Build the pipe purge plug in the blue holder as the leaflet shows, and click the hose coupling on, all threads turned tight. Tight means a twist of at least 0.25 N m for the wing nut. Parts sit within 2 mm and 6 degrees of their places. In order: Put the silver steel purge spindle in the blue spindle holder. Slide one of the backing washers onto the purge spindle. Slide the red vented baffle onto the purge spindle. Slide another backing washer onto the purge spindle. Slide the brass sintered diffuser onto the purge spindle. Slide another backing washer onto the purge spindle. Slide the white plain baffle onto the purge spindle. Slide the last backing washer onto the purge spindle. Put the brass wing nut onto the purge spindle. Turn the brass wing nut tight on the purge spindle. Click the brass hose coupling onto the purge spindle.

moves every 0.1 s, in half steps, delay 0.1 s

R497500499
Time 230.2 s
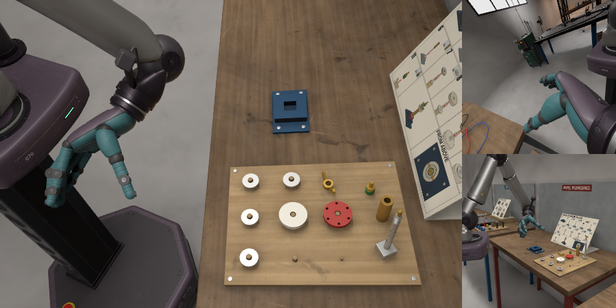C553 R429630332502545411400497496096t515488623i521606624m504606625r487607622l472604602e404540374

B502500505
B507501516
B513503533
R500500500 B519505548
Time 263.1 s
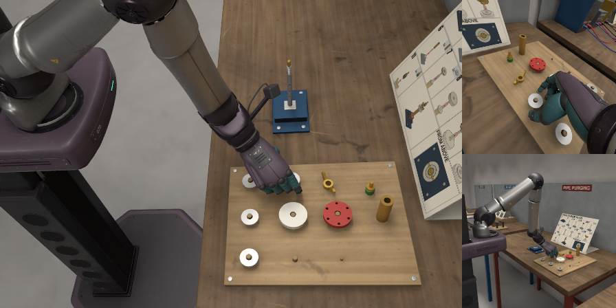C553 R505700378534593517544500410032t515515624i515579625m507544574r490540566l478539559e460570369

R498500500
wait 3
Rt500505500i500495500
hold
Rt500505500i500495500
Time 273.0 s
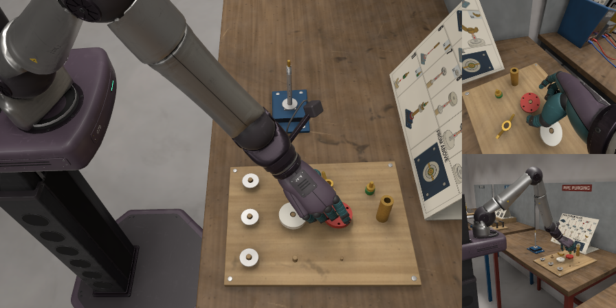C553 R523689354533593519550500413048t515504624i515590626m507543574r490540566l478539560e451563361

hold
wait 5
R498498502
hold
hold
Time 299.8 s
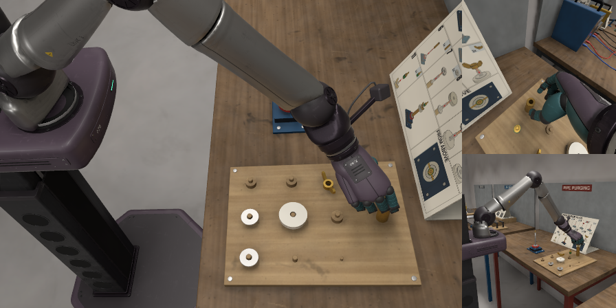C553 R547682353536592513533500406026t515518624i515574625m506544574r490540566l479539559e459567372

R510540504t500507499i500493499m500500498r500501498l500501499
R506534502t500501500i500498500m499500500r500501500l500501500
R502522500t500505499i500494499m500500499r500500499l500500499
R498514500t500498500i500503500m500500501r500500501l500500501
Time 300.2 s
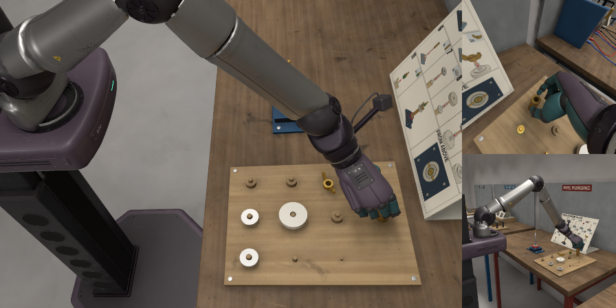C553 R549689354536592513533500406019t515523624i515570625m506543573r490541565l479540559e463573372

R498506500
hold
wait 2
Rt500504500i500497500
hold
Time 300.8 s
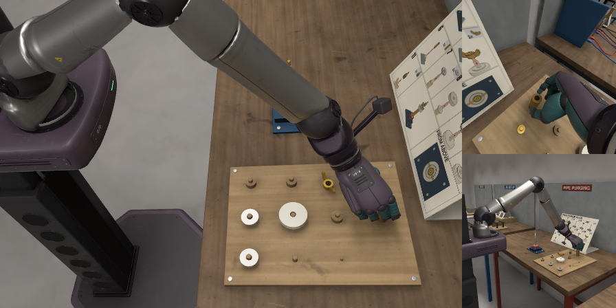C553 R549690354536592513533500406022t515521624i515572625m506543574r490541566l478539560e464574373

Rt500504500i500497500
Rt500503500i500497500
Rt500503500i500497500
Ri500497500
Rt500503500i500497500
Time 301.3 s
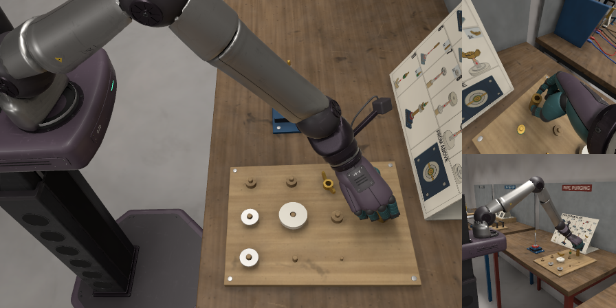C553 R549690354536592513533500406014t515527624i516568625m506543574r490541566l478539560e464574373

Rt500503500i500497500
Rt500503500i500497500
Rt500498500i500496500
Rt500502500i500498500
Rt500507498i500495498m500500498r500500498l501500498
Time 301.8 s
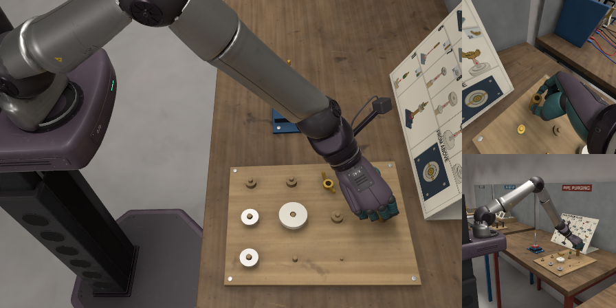C553 R549690354536592513533500406011t515528624i516565625m506543574r490541566l478539560e464574373

Rt501511498i501493498m500500497r500500497
Ri501493498m500500497l501500497
Rt501510498i501492498m500500497r500500497
R498490500i501490498m500500497r500500497l500500498
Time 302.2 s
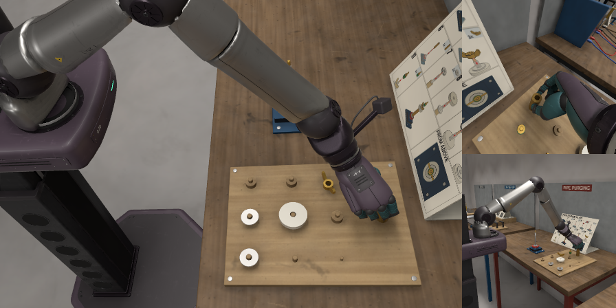C553 R549690354536592513533500406009t515530624i516564625m506544571r491540563l479540557e464574373

R498478502m500500497l500500498
R494454508i501490497m500500497r499500497l500500498
R487434519t501510497m500500497l500501498
R472422549500496500500m500500497r500501497l500501498
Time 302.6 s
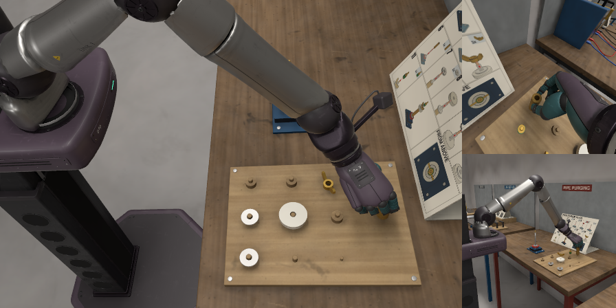C553 R548686354536592513533500406009t515530624i515564625m507544567r490540560l479540554e462572373

R458420576500492500500t501511497m500500497l500501498
R447424599500488500500
R443426607500486500500i502490497m500501498r499501498l500501498
R440428609500486500500
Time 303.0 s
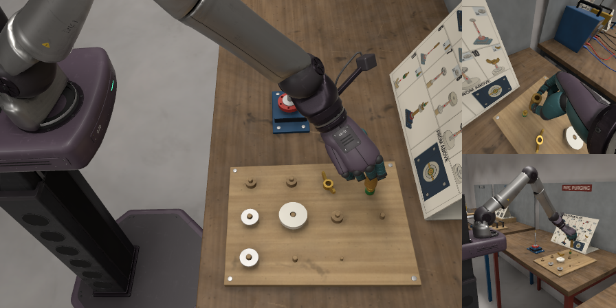C553 R542673367536592514537500407009t515531624i515564625m507544564r490541557l478541552e455561377

R440428609500488500500
R440428609500488500500
R440428609502488500500
R440432611502488500500
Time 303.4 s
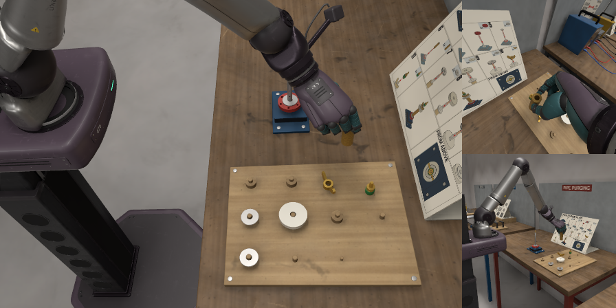C553 R532661386535592516544499410009t515531624i516564625m507545563r490542556l478542551e445549384

R440436613500488500500
R438444615500488502500
R436454617500486502500
R436468619500488502500
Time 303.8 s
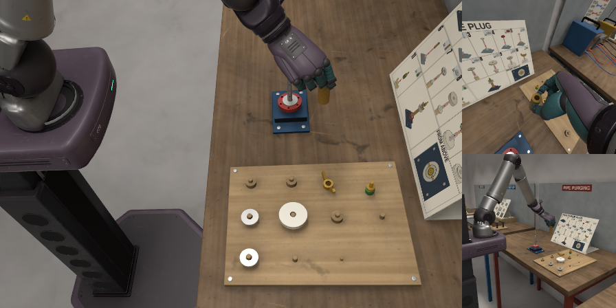C553 R522651405534592519550499413009t515531624i516564625m507545563r490542556l478542551e435542389

R438480617500488500500
R445488601502490500500
R456492576
R472496545502496500500
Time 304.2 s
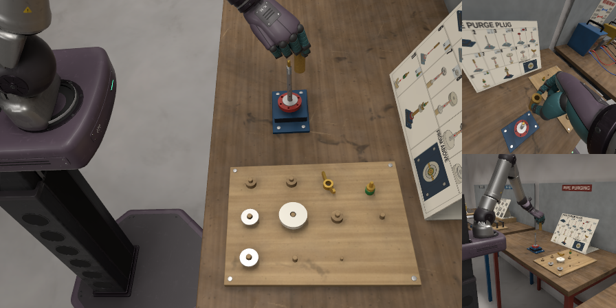C553 R513648424532592521556500417009t515531624i516564625m507545563r490542556l478542551e430539395

R487496519500498500500
hold
hold
hold
hold
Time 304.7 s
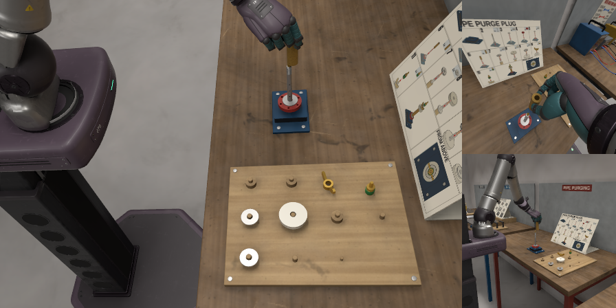C553 R510647428532592522557500418009t515531624i516564625m507545563r490542556l478542551e429539396

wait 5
R496498496
hold
hold
hold
hold
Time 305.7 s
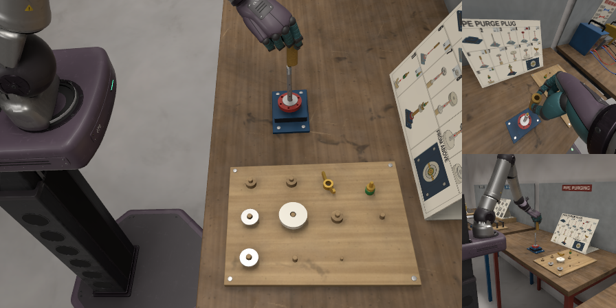C553 R510647428532592522557500418009t515531624i516564625m507545563r490542556l478542551e429538396

R493500512
R489502523502500500500
R487508529
R489512521
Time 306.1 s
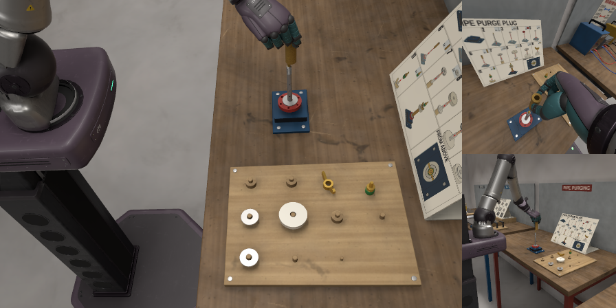C553 R509648430532592522557500418009t515531624i516564625m507545563r490542556l478542551e430539397

R491518512
R496522504
R496524500
R498522498
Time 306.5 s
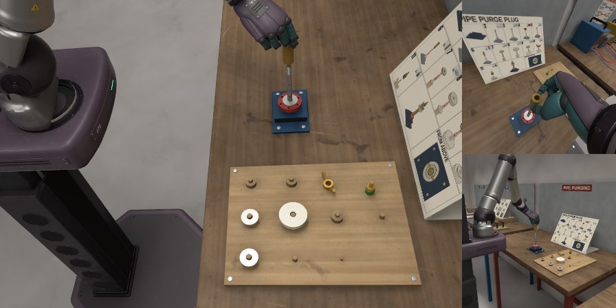C553 R508651433532592522557500418009t515531624i516564625m507545563r490542556l478542551e432540398

R496518498
R496512498
R498508498
R498504498
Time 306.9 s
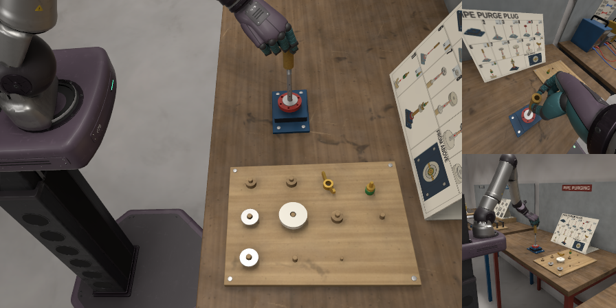C553 R508654433532592522557500418009t515531624i516564625m507545563r490542556l478542551e434542399

R498502498
hold
hold
R498508498
R498516498
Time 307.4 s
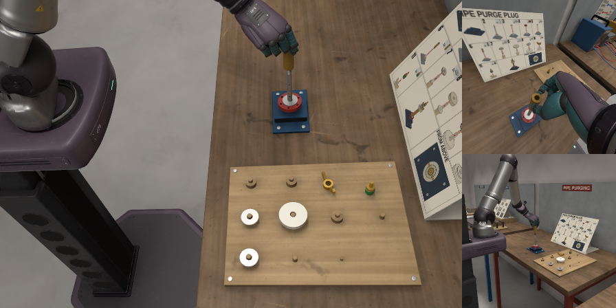C553 R508655433532592522557500418009t515531624i516564625m507545563r490542556l478542551e435542400

R498522498
R498520498
R496516498
R496512498
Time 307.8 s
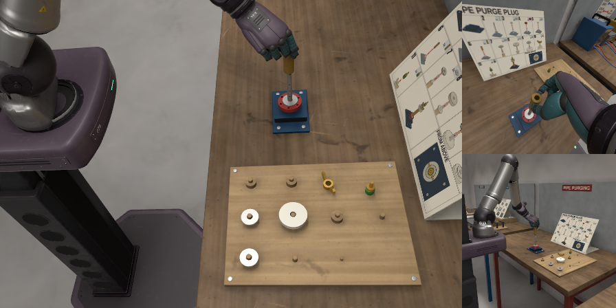C553 R509658433532592522557501418009t515531624i516564625m507545563r490542556l478542551e437543400

R498508498
R498508498
R498522498
R498538498
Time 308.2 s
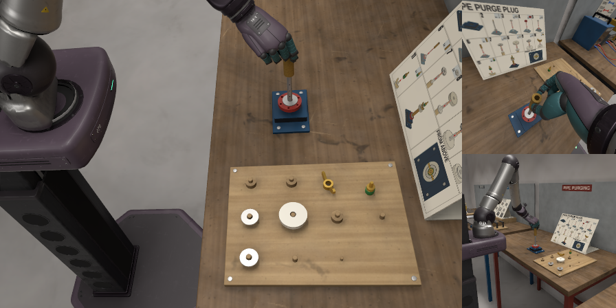C553 R508660433532592522557500418009t515531624i516564625m507545563r490542556l478542551e439545401

R498562498
R498580498
R496586498
R496578498
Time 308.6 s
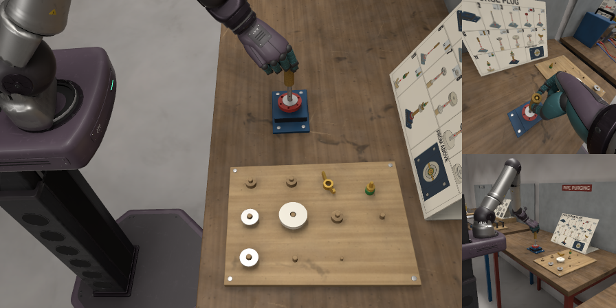C553 R509669433532592522557500418009t515531624i516564625m507545563r490542556l478542551e445550404

R496556498
R496536498
hold
R498506498
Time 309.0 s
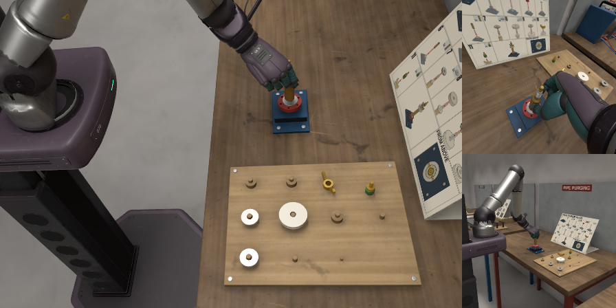C553 R508681433532592522557501418009t515531624i516564625m507545563r490542556l478542551e452557407

hold
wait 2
Rt500506499i500495499r500501500
R494494494t499500500i500499500r500500499
R481482483t500498500i500502500r500499500
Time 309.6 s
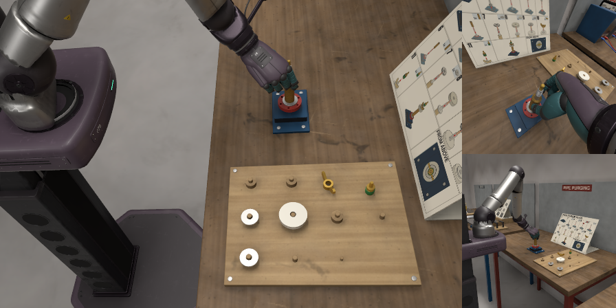C553 R508682433532592522557500418010t515530624i515564625m507545563r490542556l478542551e453557407

R464468468500502500500t500496500i500504500r500499500
R453460440500506500500t500488500i500511500m500500502r500499502l500499501
R448464411500512502500t500486500i500512500m500500506r500501504l501497503
R451474389500516502500t500490500i500509500r500499505l501498505
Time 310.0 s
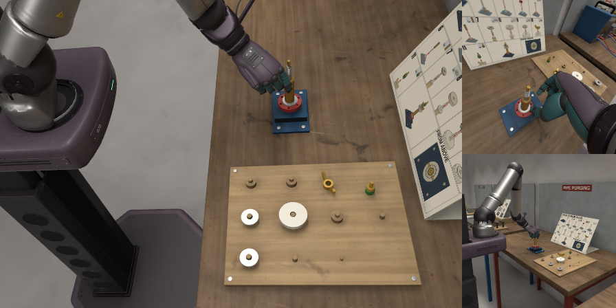C553 R503677427532592522555500417021t515522625i515572625m507545564r490541557l478541551e449553405

R454482382500518502500m500500506
R454490378498518502500m500499505r500499506l500500502
R454498378498518502500m500499505l500500502
R456506376498520502500r500501503
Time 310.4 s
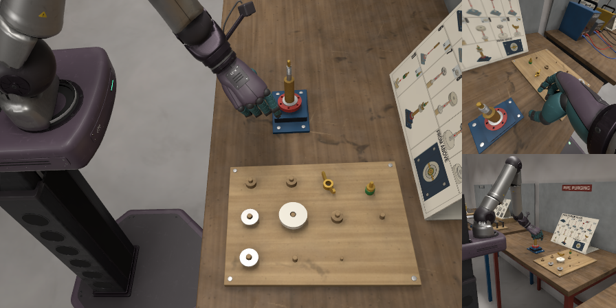C553 R496674407533593518547501412031t515515624i515578625m507544572r490540563l478539556e442546398

R456514378498520502500r500500502l500500502
R458522380498520504500r500500501
R458530380498518504500i500501500l501500502
R458538382500518502500e523522443
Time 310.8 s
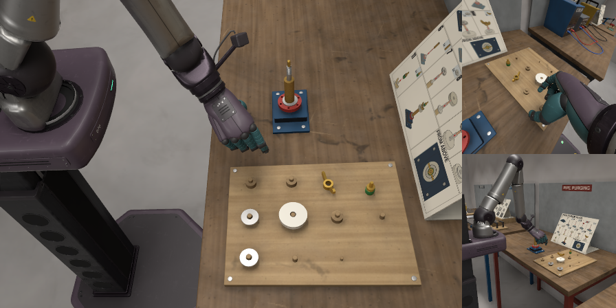C553 R489677387533593513536500407031t515515624i515578625m507544574r490540566l478539558e440545391

R458544384500518502500e529532435
R460546388498518502500e533538434
R461546396498518502500
R466540412498514502500
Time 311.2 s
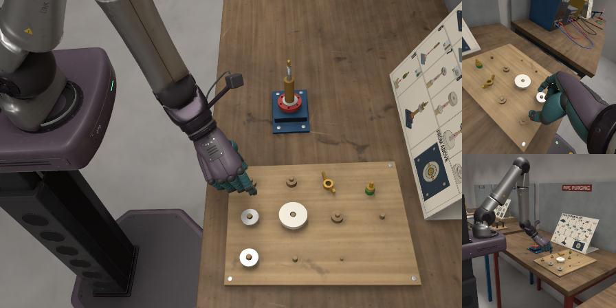C553 R482684367533594510527500404031t515515624i515579625m507544574r490540566l479539559e445549381

R475532435500510500500
R484518459500506500500
hold
hold
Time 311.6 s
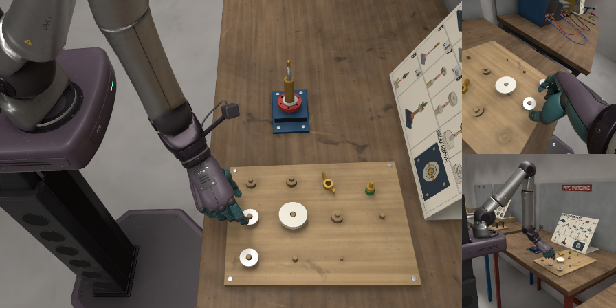C553 R478689356533594508521500402031t515515624i515579625m507544574r490540566l479539559e448555373

hold
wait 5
R500500502
hold
hold
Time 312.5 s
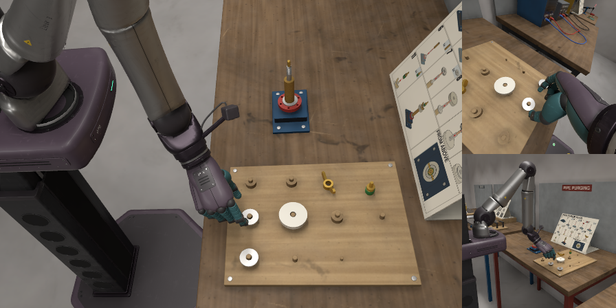C553 R478690356533594507521500402031t515515624i515579625m507544574r490540566l479539559e448555372

hold
R502514500
R508528502
R512542503
R514546503
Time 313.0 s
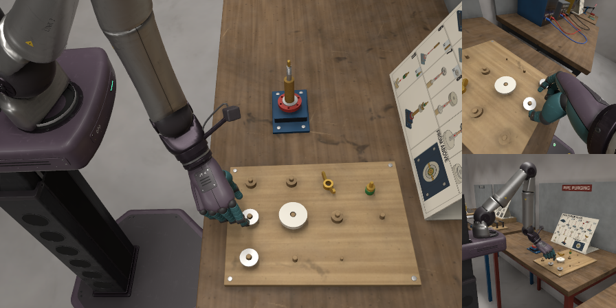C553 R479691356533594507521500402031t515515624i515579625m507544574r490540566l479539559e450557372

R510542502
R506534502
R502522502
R498514500
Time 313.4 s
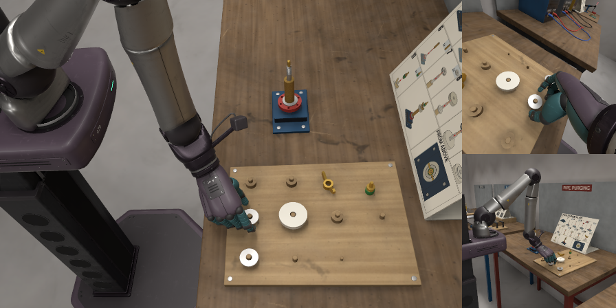C553 R481699357533594507521500402031t515515624i515579625m507544574r490540566l479539559e456564371

hold
hold
hold
hold
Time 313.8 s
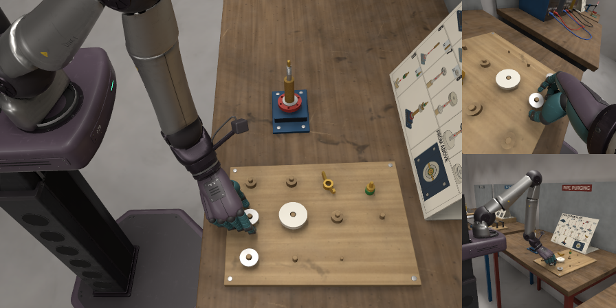C553 R481701357533594507521500402031t515515624i515579625m507544574r490540566l479539559e458566370

Rt500505500i500495500
hold
Rt500505500i500495500
Rt500505500i500496500
Rt500504500i500496500
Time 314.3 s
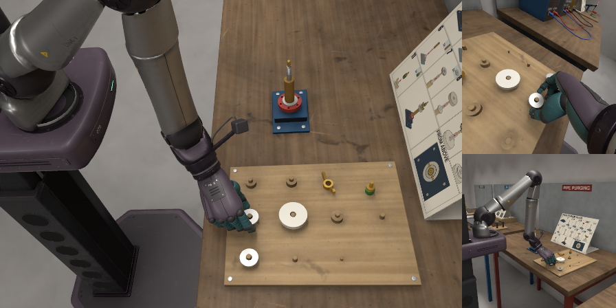C553 R481701357533594507521500402024t515520625i515574625m507544574r490540566l479539559e458566370

Rt500504500i500496500
Rt500501500i499500500
Rt500505499i500496499r500500499
Rt501509498i501492498m500500497r500500497l500500498
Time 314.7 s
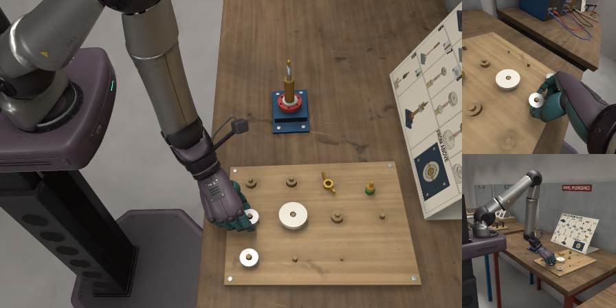C553 R481701357533594507521500402021t515522625i515572625m507544574r490540566l479539559e458566370

Rt501511498i502489498
Rt501510498m500500497r500500497l501500497
Rt501511498i501489498m500500497r500500497
R498494500m500500497l501501498
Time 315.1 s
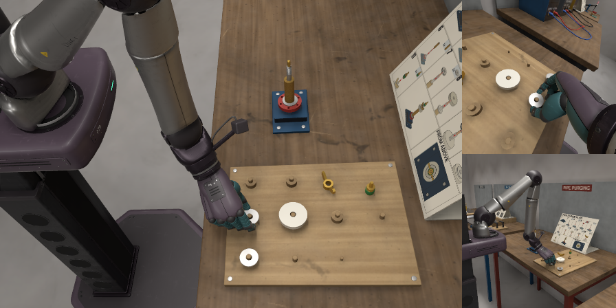C553 R481701357533594507521500402018t515524624i516570625m507544571r490540563l479539557e458566370

R498486500m500500497r500500497l500500498
R500468504m500500497l500500498
R503444512500498500500m500500497r500501497l500500498
R512426537500494498500
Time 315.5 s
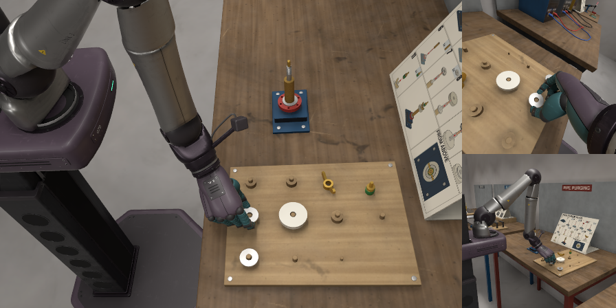C553 R482698357533594507521500402018t515524624i515570625m507544567r490540560l479540554e456564371

R521420569502488496500m500500497r500501498l500501498
R531422598502482494500
R536424612502480492500m500501498r500501498
R538424616502480492500
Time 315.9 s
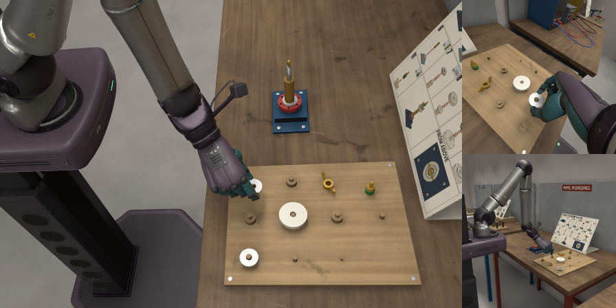C553 R486685369535593510528500404018t515524624i515570625m507544564r490541557l479541552e448552379

R538424616504480492500r499501499l500501499
R538426616504478492500e440456541
R538426616504478492500
R538432618504478492500
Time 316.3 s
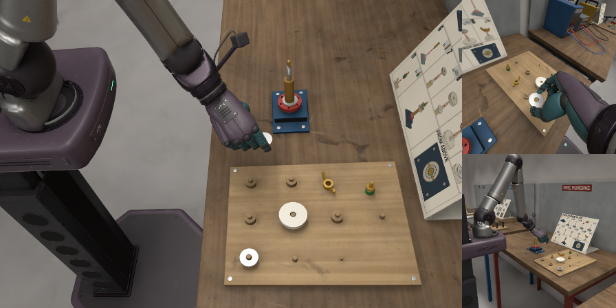C553 R492672389537591516539501408019t515524624i515570625m507545563r490542556l478541551e438544389

R540438622504478492500
R542452626504480492500
R542466626504480492500
R538480616502482492500
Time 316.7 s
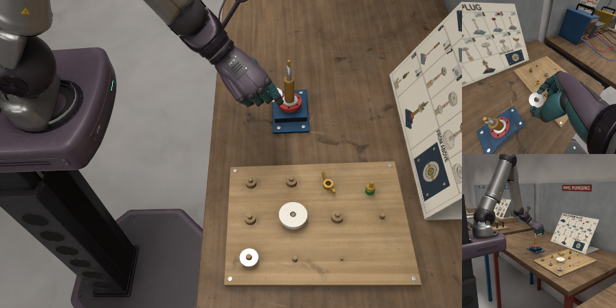C553 R500662410539589523550500413019t515524624i515570625m507545563r490542556l478542551e431540395

R531490598502486494500
R521496567502490496500
R510496537
hold
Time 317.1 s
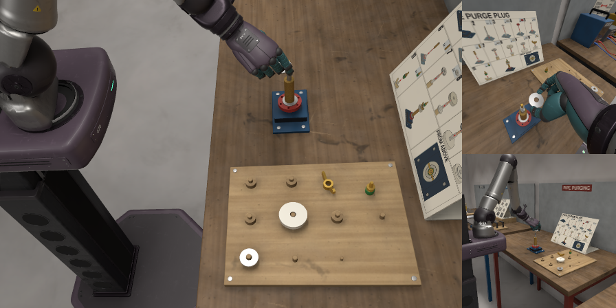C553 R505661426540588527556500417019t515524624i515570625m507545563r490542556l478542551e435542400

hold
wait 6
R498498496
hold
hold
